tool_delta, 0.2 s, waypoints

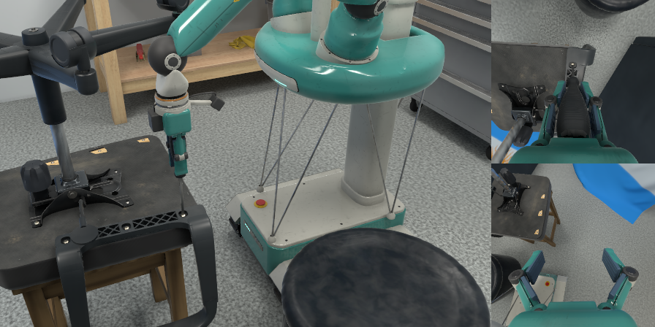R -278 376 1520, -55 75 -37, -56 -1 83, 96. L -147 554 879, 0 100 0, 40 0 -91, 29. Camera 1284, -1 53 85, 100 1 0

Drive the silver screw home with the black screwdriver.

R501499502500500500500 L500501521500501558471
